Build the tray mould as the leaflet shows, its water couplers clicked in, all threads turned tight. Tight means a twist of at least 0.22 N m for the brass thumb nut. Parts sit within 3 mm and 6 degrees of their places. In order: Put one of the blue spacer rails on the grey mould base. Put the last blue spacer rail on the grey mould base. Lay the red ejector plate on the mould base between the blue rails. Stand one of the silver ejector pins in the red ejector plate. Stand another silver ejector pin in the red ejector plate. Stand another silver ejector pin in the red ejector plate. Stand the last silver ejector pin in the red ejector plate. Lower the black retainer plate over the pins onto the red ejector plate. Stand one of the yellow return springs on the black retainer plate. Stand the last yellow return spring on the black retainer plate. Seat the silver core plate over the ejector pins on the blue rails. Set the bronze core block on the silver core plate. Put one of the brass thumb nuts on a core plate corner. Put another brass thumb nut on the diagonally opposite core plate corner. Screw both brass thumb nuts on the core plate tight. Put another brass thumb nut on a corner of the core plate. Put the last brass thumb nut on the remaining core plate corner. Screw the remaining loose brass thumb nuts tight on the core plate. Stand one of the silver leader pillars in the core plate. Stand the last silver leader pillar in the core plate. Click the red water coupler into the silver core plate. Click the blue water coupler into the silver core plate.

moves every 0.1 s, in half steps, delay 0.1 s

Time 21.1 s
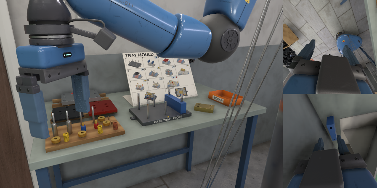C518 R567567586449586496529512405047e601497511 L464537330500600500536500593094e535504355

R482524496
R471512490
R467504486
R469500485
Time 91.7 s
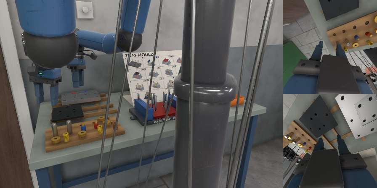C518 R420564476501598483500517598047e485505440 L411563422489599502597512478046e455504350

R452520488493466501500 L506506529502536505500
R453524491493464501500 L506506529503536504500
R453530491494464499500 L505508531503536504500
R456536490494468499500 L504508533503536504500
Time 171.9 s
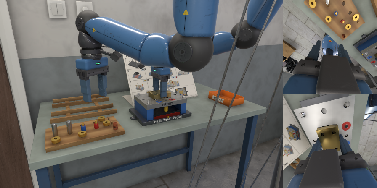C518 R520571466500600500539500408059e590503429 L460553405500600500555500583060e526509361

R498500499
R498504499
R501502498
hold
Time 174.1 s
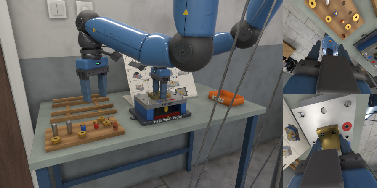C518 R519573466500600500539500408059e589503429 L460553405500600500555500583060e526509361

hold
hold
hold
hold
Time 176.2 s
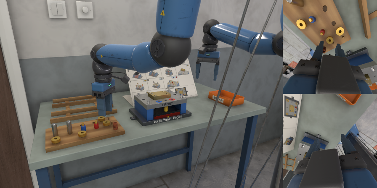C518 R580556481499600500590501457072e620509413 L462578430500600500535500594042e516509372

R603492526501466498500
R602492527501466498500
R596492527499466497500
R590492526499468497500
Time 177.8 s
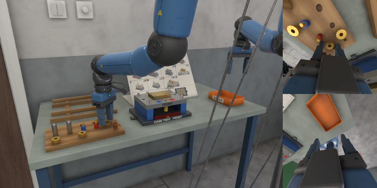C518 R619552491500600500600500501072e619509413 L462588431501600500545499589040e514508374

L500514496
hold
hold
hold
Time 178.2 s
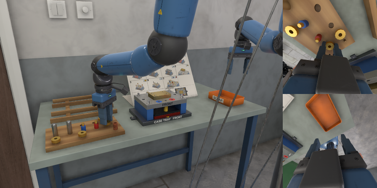C518 R619552491499600500600501501072e619509413 L462588431500600501545499589028e514508374

hold
L499514493497498501514
hold
hold
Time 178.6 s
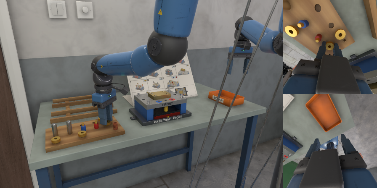C518 R619552491500600500600500501072e619509413 L462588431501600502544498590028e514508374

hold
L502508501
L502484501
L502458501
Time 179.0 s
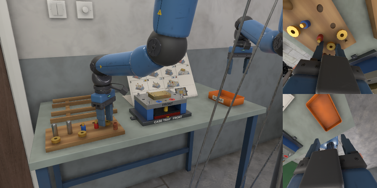C518 R619552491500600500600500501072e619510413 L462588430501600501544499590042e514508374

L502444501
L503450499
L501470498
hold
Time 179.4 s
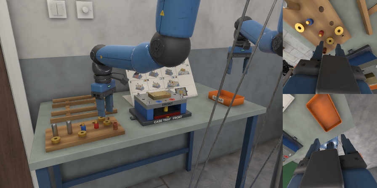C518 R619552491500600500600500501072e619510413 L462577430500600500544500590042e516509372

hold
hold
hold
hold
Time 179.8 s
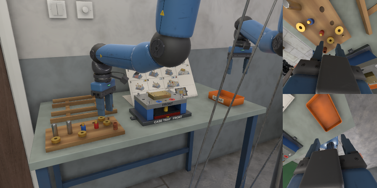C518 R619552491500600500600500501072e619509413 L462577430500600500544500590042e516509372

hold
L500498500
hold
hold
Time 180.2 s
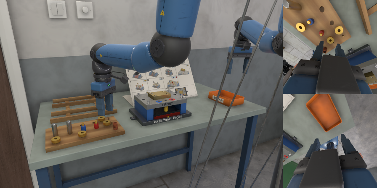C518 R619552491500600500600500501072e619509413 L462577430500600500544500590042e516508372

hold
L501528503
L503556504
L503558504
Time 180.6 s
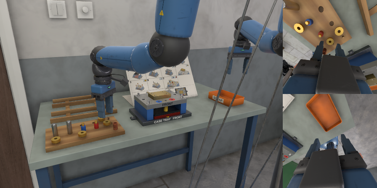C518 R619552491500600500600500501072e619509413 L462582431500600500544500590042e515508372

L502546501500500500476
L500526500
L500510500
hold
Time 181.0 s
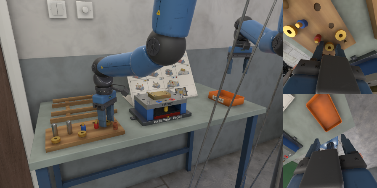C518 R619552491500600500600500501072e619509413 L462590431500600500544500590042e514508374

hold
hold
hold
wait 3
L503466499500498500500
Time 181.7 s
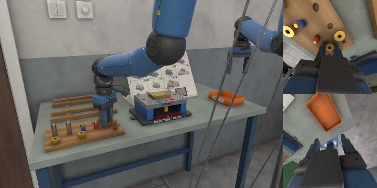C518 R619552491500600500600500501072e619509413 L463590431500600500544500590028e514508374

L505432503500496500500
L518412513500488500500
L534410526498478499500
L545426535498470499500
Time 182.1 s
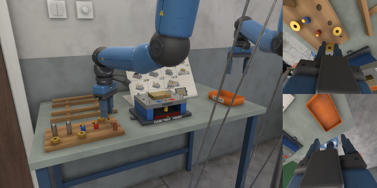C518 R618552491500600500600500501072e619509413 L464578432500600500540500592028e516508372

L551450542500464500500
L554470544500462500500
L554482544501462498500
L555490542501462498500
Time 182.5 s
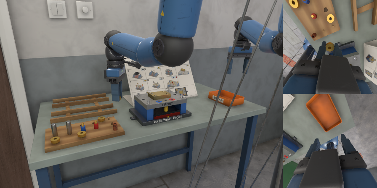C518 R619552491500600500600500501072e619509413 L475566441500600500515501599028e518509373

L555494542500462500500
L553498541500462500500
L553498541501462498500
L554498544501462498500
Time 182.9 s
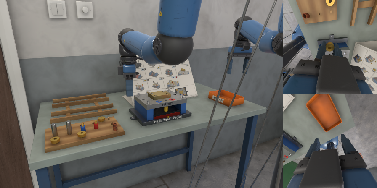C518 R619552491500600500600500501072e619509413 L487565450500600499486501599028e518508377

L555498542500464500500
L553498541500464500500
L553498541503462499500
L555498542503462499500
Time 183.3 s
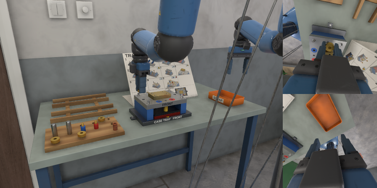C518 R619552491500600500600500501072e619509413 L500564461500600499456500590028e520507384

L555498542500462500500
L553498541500462500500
L552498543500462500500
L552498543501462498500
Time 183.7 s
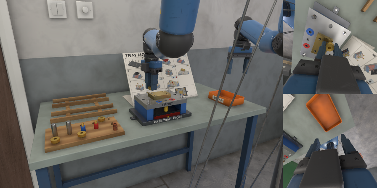C518 R619552491500600500600500501072e619509413 L511564469500600500434500575028e521505390

L553498541501462498500
L555498542500462500500
L555498542500464500500
L551502541500464500500
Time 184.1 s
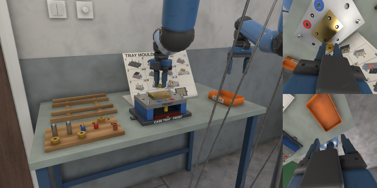C518 R619552491500600500600500501072e619509413 L523564478500600499415500553028e524502399

L549506537503466499500
L534510526503476499500
L518514513500488500500
L506510505500494500500
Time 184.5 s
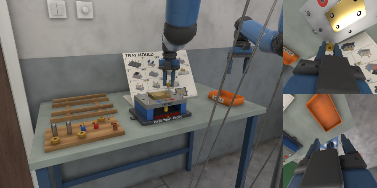C518 R619552491500600500600500501072e619509413 L533566486500600500405500532028e528498407

hold
hold
hold
hold
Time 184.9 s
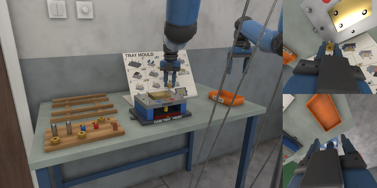C518 R619552491500600500600500501072e619509413 L534567487500600500404500529028e528497408

L498504499
L498508499
L498510499
L500510500
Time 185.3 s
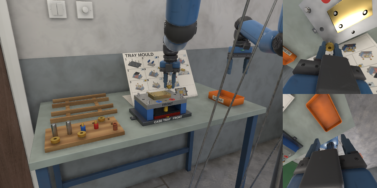C518 R619552491500600500600500501072e619509413 L534568487500600500404500529028e528497408

L501514498
L500514500
L500508500
hold
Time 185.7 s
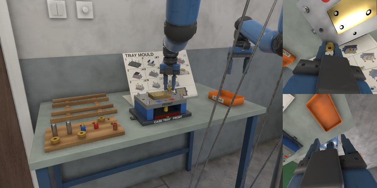C518 R619552491500600500600500501072e619509413 L534571487500600500404500530028e528497408

hold
L498500499500500500510
L498500499500500500509
hold
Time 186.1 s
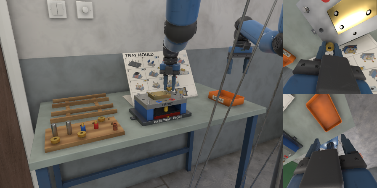C518 R619552491500600500600500501072e619509413 L534571487500600500404500530035e528497408

L500498500
hold
hold
hold
hold
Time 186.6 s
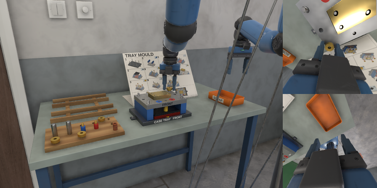C518 R619552491500600500600500501072e619509413 L534571487500600500404500529037e528497408

R500500500500464500500 L496480498
R500500500500428500500 L492460494500502500500
R500498500500414500500 L470458483500508500500
R500498500500414500500 L449468468500512500505
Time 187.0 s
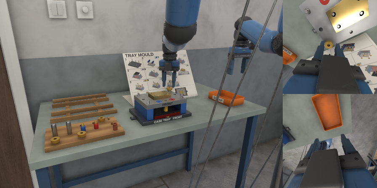C518 R619552491500600500590500543072e619509413 L531564485500600500405500532037e527498405

R498500499500416500500 L430478457500514500500
R498500499500416500500 L417488451500516500500
R498498499500416500500 L412494448498518499500
R500498500500416500500 L412498448498520499500
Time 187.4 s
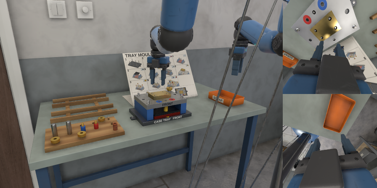C518 R618552491500600499553501585072e619509413 L516561476500600500409500542042e523502398

R500500500500414500500 L414500449499520502500
R503500499500414500500 L414500449499518502500
R501500498502416501500 L414500449499518502500
R500500500502416501500 L412500448500518500500
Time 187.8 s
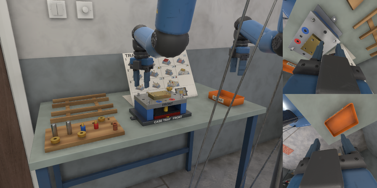C518 R619552491500600499491501600072e619509413 L496561465501600500416501554042e518505389

R500500500500416500500 L414500449500518500500
R500500500500416500500 L414500449499518502500
R500500500500414500500 L412502448499518502500
R500498500500414500500 L414506449499518502500
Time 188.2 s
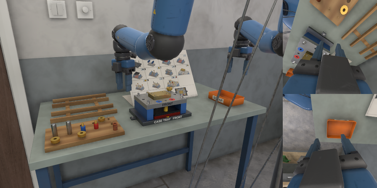C518 R619552491500600500433500575072e619509413 L477561454501600500425500566042e514506384

R500498500500416500500 L415518450499518502500
R500500500500422500500 L420530454500518500500
R500500500500450500500 L438546463500514500500
L456556476499508502500
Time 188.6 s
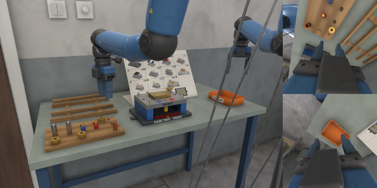C518 R618552491500600499402500522072e619509413 L458568443501600500435501576042e509506381

L477554489499504502500
L493544497
L501524498
hold
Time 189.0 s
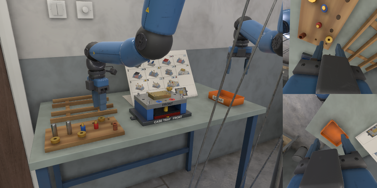C518 R618552491500600499402500521072e619509413 L455577441501600500436501577042e507505382

hold
L502500501
L500502500500502500500
L501514498500512500500
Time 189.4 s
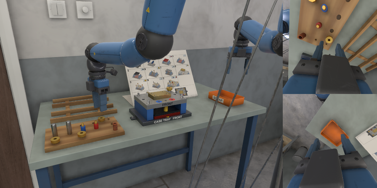C518 R619552491500600499402500522072e619509413 L455578441500600500436500577042e507505382

L502526496500522500500
L504538497500522500500
L502544496502516501500
L501540498502510501500
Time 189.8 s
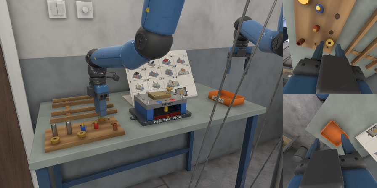C518 R619552491500600499402500522072e619509413 L455584440500600500447501585042e506505383

L500530500500504500476
L500516500
L501508498
hold
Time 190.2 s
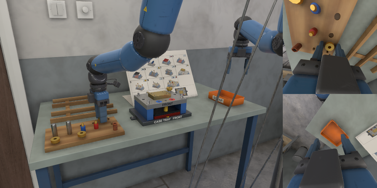C518 R618552491500600499402500522072e619509413 L455590440500600500450500587029e505505384

hold
hold
hold
R470500497500496500470 L506476501500496500500
R440502495500490500500 L517454502500490500500
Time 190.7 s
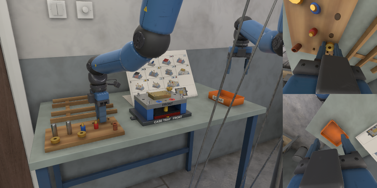C518 R619552491500600499402500522072e619509413 L455590440500600500450500587028e505505384

R416502495500486500500 L536450504500478500500
R405502494502486501500 L553454506500468500500
R399502493502486501500 L560462505500464500500
R398502495499486502500 L562468506500464500500
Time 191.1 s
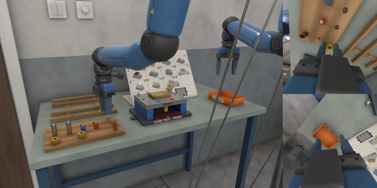C518 R602553490501600500401501513056e619509414 L463580441500600500437500578028e511507379

R398502495499484502500 L562472506501464498500
R396502494499484502500 L562476506501462498500
R396502494499486502500 L560478505499462497500
R398502495499486502500 L560478505498464499500
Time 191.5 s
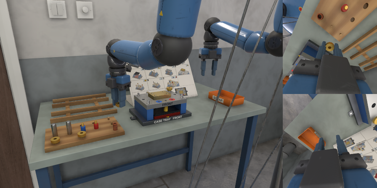C518 R579553489501600500400501501042e616509420 L476574442500600500418499557028e518508374

R396502494499484502500 L562478506500464500500
R397502492501484503500 L562478506500462500500
R399504493502484501500 L562480506501462498500
R401508494500486500500 L561480507501464498500
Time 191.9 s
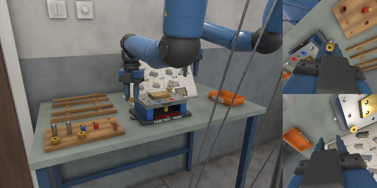C518 R556554488500600500401500489042e608508428 L490569443500600500405500532028e521509370

R409516496499488502500 L559484506501464498500
R422524496499488502500 L554488504500466500500
R450530498 L538500503500478500500
R478532500501496503500 L521508503501488498500
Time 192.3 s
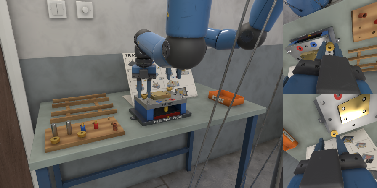C518 R536558487501600500402501479042e596504434 L503565444500600500400500505028e523509367

R496520500 L509508500
R500506500 L503502499
hold
hold
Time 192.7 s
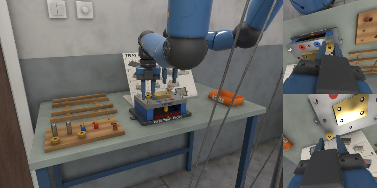C518 R534562487500600500403500477042e595503435 L506567445500600500400500500028e524509367

R502518501500502500500 L499506502
R502536501 L499510502
R502538501500502500500 L500512500
R502528501500502500476 L500512500
